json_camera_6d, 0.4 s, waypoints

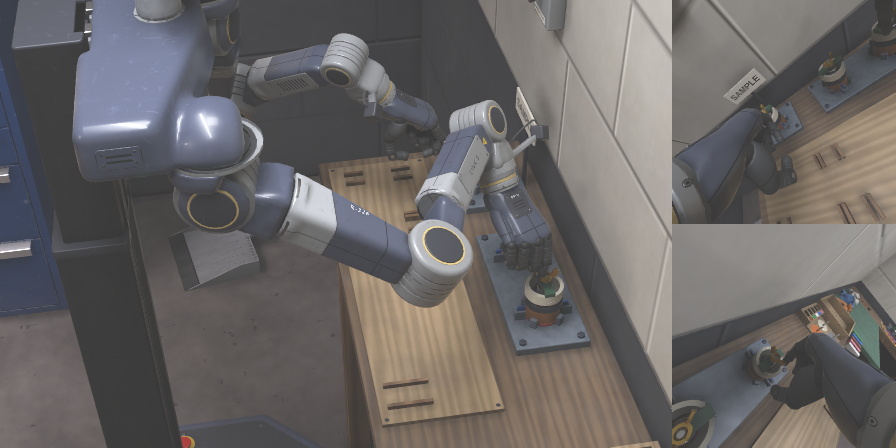R 298 64 1757, 5 76 65, 53 53 -66, 20, tips 15 24 125, 15 74 126, 6 44 74, -10 40 66, -21 39 60. L 138 -113 1953, 5 77 64, -99 14 -9, 12, tips 18 -28 106, 18 -66 108, 6 -43 74, -10 -40 66, -21 -39 59. Base. Camera 1299, -5 -76 -64
{"right": {"position": [0.298, 0.064, 1.757], "rotation": [0.847, -0.373, 0.378, 0.529, 0.529, -0.663], "gripper": 0.020, "thumb": [0.015, 0.024, 0.125], "index": [0.015, 0.074, 0.126], "middle": [0.006, 0.044, 0.074], "ring": [-0.010, 0.040, 0.066], "little": [-0.021, 0.039, 0.060]}, "left": {"position": [0.138, -0.113, 1.953], "rotation": [0.156, 0.627, -0.763, -0.987, 0.137, -0.090], "gripper": 0.012, "thumb": [0.018, -0.028, 0.106], "index": [0.018, -0.066, 0.108], "middle": [0.006, -0.043, 0.074], "ring": [-0.010, -0.040, 0.066], "little": [-0.021, -0.039, 0.059]}, "base": [0.000, 0.000, 0.000]}

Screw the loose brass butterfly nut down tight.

{"right": {"position": [0.302, 0.051, 1.773], "rotation": [0.652, -0.516, 0.556, 0.757, 0.395, -0.521], "gripper": 0.024, "thumb": [0.015, 0.019, 0.125], "index": [0.015, 0.074, 0.125], "middle": [0.006, 0.043, 0.074], "ring": [-0.010, 0.040, 0.066], "little": [-0.021, 0.039, 0.060]}, "left": {"position": [0.138, -0.113, 1.953], "rotation": [0.156, 0.627, -0.763, -0.986, 0.137, -0.090], "gripper": 0.012, "thumb": [0.018, -0.028, 0.106], "index": [0.017, -0.066, 0.108], "middle": [0.006, -0.043, 0.074], "ring": [-0.010, -0.040, 0.066], "little": [-0.021, -0.039, 0.059]}, "base": [0.000, 0.000, 0.000]}
